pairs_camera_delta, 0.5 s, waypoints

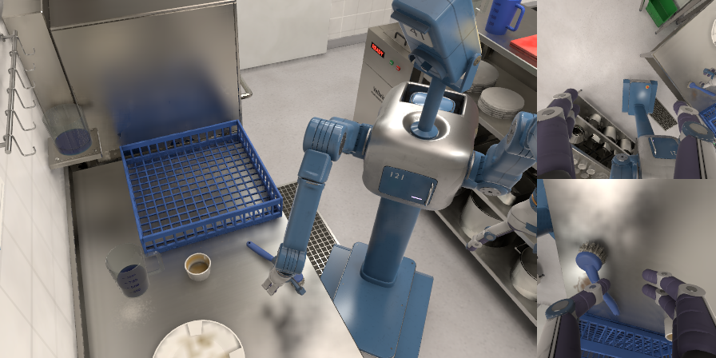R 33 311 1332, -11 45 89, -74 56 -37, 43, tips 0 -31 145, 12 29 147, -12 29 147. L 474 152 843, 0 71 70, -92 -28 29, 126, tips 0 75 145, 12 -74 147, -12 -74 147. Camera 1218, 0 -72 -70

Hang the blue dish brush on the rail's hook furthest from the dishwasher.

R: position x=+4 y=-21 z=+2 rotation rx=+0.1 ry=-1.0 rz=-0.4 grip=+1 thumb thumb_x=+0 thumb_y=+0 thumb_z=+0 index index_x=+0 index_y=+0 index_z=+0 middle middle_x=+0 middle_y=+0 middle_z=+0 | L: position x=+0 y=+0 z=+0
